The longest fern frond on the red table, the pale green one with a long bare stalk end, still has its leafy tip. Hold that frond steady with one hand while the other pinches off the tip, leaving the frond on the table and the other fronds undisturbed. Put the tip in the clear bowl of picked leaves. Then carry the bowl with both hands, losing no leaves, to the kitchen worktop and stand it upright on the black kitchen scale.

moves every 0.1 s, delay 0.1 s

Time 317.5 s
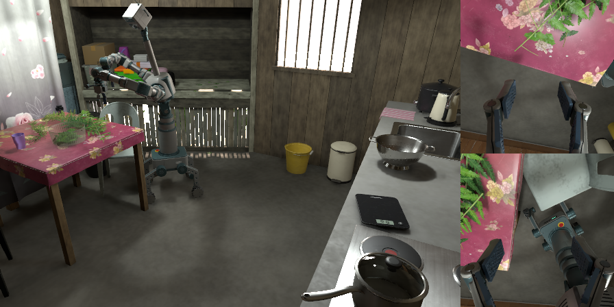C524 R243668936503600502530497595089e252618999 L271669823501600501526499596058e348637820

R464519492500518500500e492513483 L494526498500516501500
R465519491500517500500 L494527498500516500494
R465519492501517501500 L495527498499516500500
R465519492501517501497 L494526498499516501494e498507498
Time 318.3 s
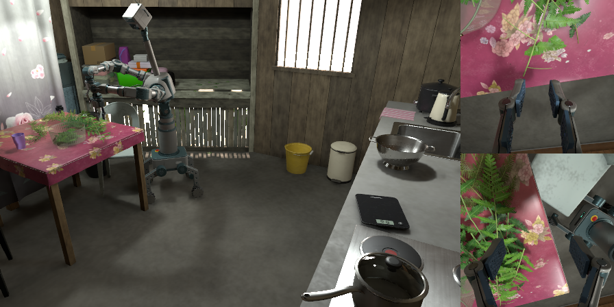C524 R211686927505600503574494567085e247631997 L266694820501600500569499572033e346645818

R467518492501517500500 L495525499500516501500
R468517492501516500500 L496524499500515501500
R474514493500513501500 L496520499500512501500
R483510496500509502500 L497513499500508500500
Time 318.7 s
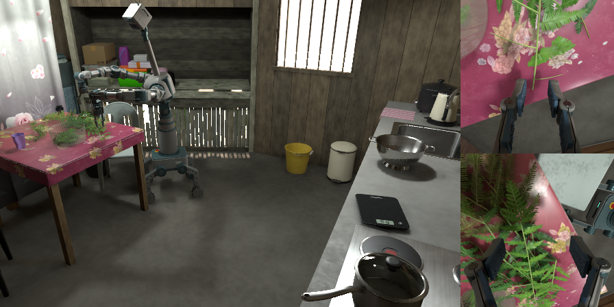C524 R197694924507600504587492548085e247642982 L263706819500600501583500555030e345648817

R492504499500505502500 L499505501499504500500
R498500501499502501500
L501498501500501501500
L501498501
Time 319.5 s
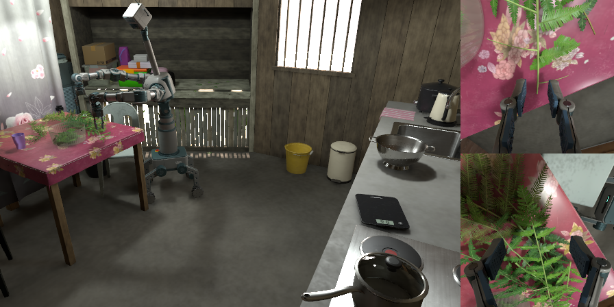C524 R194695923506600503590493544085e248644978 L263708819500600500586500551030e344648817

R500507502 L501507501
R498515503 L501516501e497509499
R497523504500499500500 L501525500e495514498
R497527504 L500528500e494512499
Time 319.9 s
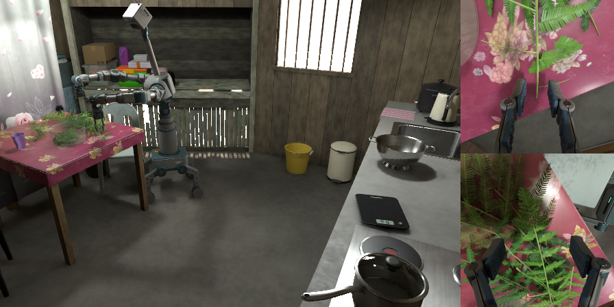C524 R193702923507600503589493544085e247648978 L263715819500600500586500551030e344652817

R499524504 L501525501e494507500
R502520504 L502521501
R503513503 L501514501
R503508502 L501509501
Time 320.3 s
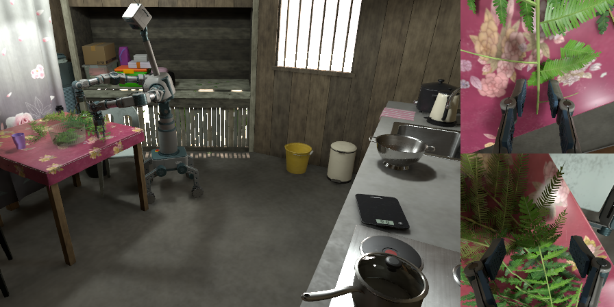C524 R192712924506600503589493545085e246652979 L263725819500600500586500551030e343655817

R502503502
R502500502 L501499501
hold
L501498501500500500470
hold
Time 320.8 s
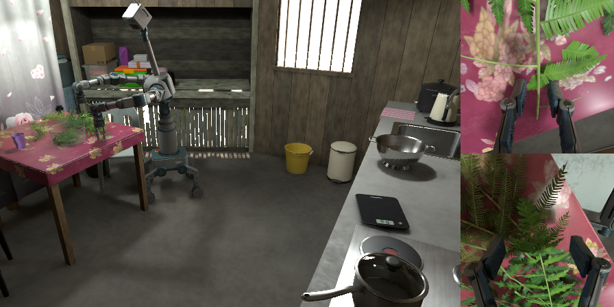C524 R192713924506600503589493545085e246653979 L263727819500600500586500551030e343655817

hold
hold
hold
hold
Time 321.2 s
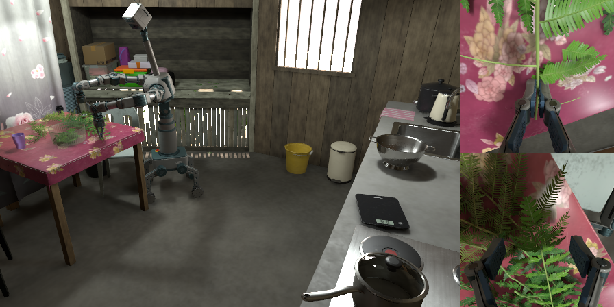C524 R192713924506600503589493545085e246653979 L263727819500600500586500551002e343655817

hold
hold
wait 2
R503498504 L501497502
R504497504 L502496503
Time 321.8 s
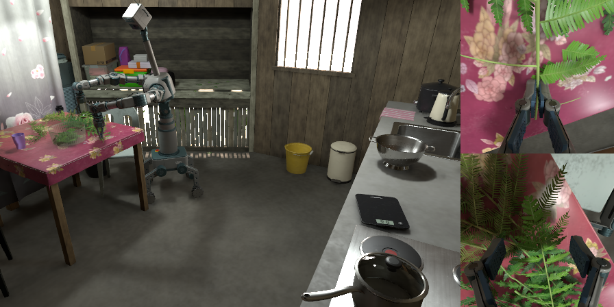C524 R192713924506600503589493545085e246653980 L263727819500600500586500551002e343655817

hold
R503498502
hold
hold
R504502505
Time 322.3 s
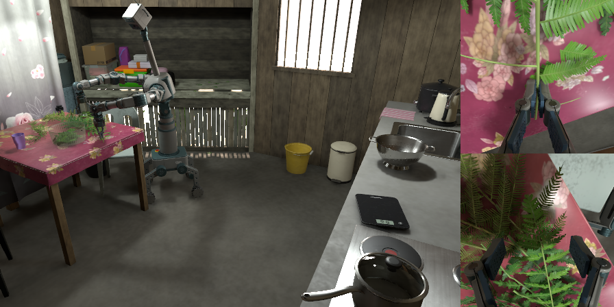C524 R193712924506600503589493545085e245652981 L263726819500600500586500551002e343655817

R505505506500500500460
R503503506500500500460
R502500503500500500460
R502499502500500500460
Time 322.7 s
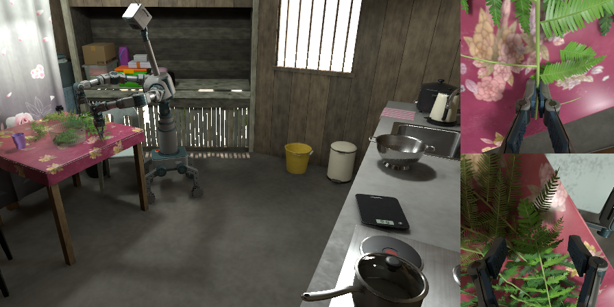C524 R193714926506600503589493545067e244652984 L263726819500600500586500551002e343655817

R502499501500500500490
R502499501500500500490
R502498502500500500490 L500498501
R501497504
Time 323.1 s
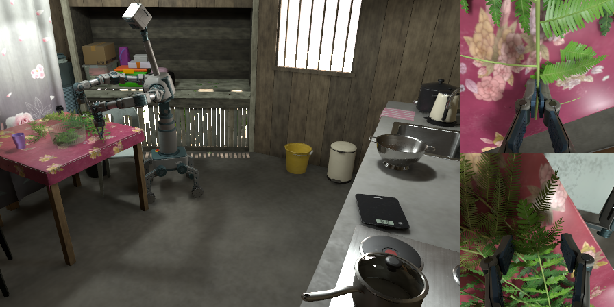C524 R194714926506600504589493545063e244652983 L263726819500600500586500551002e343655817

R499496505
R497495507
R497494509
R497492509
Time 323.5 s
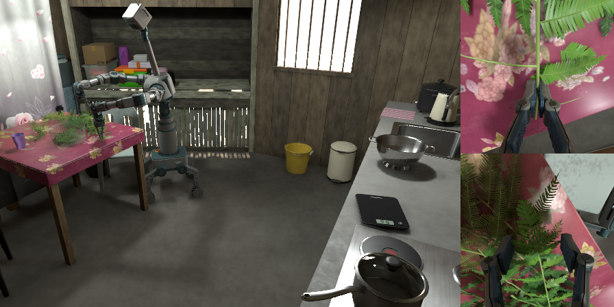C524 R192713927507600503589493545063e244651984 L263726819500600500586500551002e343655817

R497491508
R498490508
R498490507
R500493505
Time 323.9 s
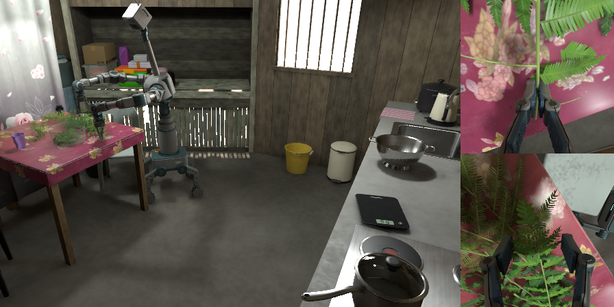C524 R190710930506600503589493544065e244650986 L263726819500600500586500551002e343655817

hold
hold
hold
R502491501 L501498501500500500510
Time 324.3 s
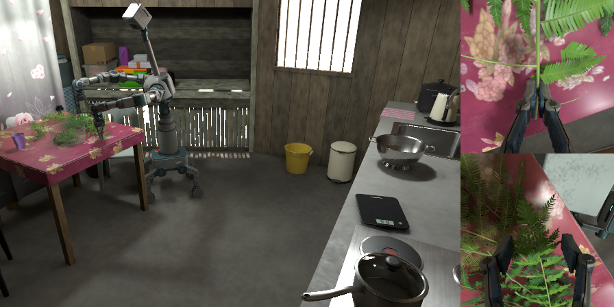C524 R190709931506600504589493544065e244650986 L263726819500600500586500551002e343655817

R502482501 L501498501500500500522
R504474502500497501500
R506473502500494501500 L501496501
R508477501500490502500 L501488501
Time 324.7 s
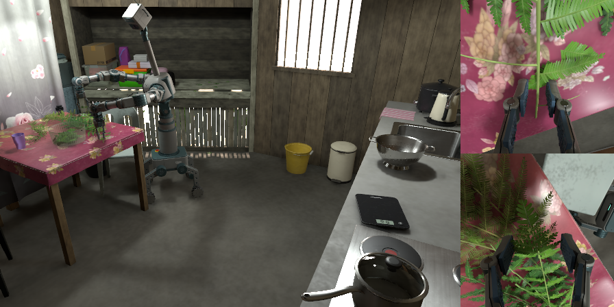C524 R191701930505600504588494547063e245645986 L263726819500600500586500551028e343655817

R510485500500487503500e502487501 L501479502
R511490500501485503500 L500468503500499501500
R512492500501483503500 L499461505500498501500
R512494499500483503500 L496465511500494500500
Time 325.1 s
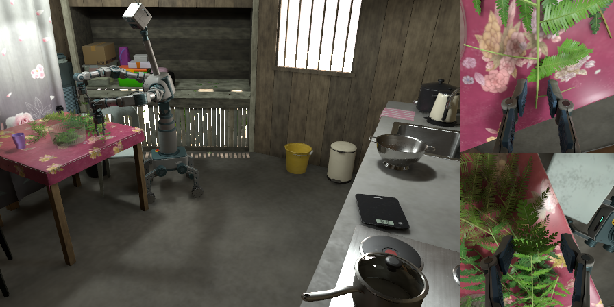C524 R194695930500600505576496564063e246638990 L263716819499600500585501552028e344652817

R511493499500483504500 L491472518501490501500
R511493499500483504500 L488479524502486502500
R512493499501483503500 L486484527502484503503e484490505
R512493499501483503500 L485487528503483503500e483488506
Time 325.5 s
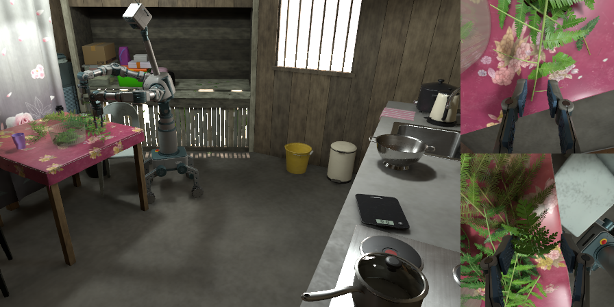C524 R199693928493600505557500582063e246634995 L258705827497600502575501566028e340648818

R511493499500483503500 L485488529503483503500
R511492499500483503500 L485487529503483503500
R512493499500483503500 L486487529503483503500
R512493498501483503500 L485488529503484503500
